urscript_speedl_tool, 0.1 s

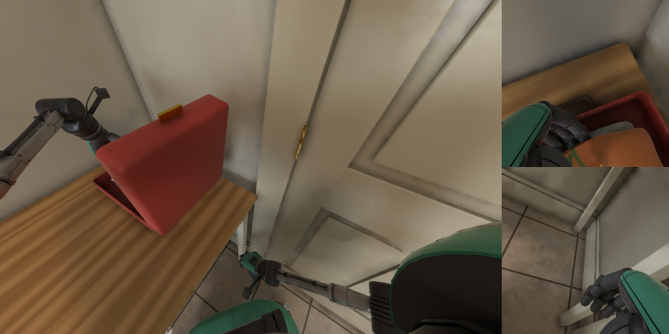R 24 848 183, 0 99 -13, -64 9 76, 59, tips 15 10 124, 21 84 126, 4 84 125, -13 85 121, -27 86 109. L -393 412 441, 60 80 6, 74 -53 -41, 36, tips 15 -21 124, 21 -72 125, 4 -73 125, -12 -73 122, -28 -75 109. Base. Head -17 38. Camera 1279, 3 72 70, 100 -4 0

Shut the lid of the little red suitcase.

speedl(in_tool([0.000, 0.000, 0.000, 0.00, 0.00, 0.00]), a=5) # right
rq_move(96) # right
set_thumb([0.000, 0.000, 0.000]) # right
set_index([0.000, 0.000, 0.000]) # right
set_middle([0.000, 0.000, 0.000]) # right
set_ring([0.000, 0.000, 0.000]) # right
set_little([0.000, 0.000, 0.000]) # right
speedl(in_tool([0.010, -0.020, -0.048, 0.00, 0.00, 0.00]), a=5) # left
rq_move(159) # left
set_thumb([0.000, 0.000, 0.000]) # left
set_index([0.000, 0.000, 0.000]) # left
set_middle([0.000, 0.000, 0.000]) # left
set_ring([0.000, 0.000, 0.000]) # left
set_little([0.000, 0.000, 0.000]) # left
set_base([0.000, 0.000, 0.00])
set_head([0.00, 0.00])
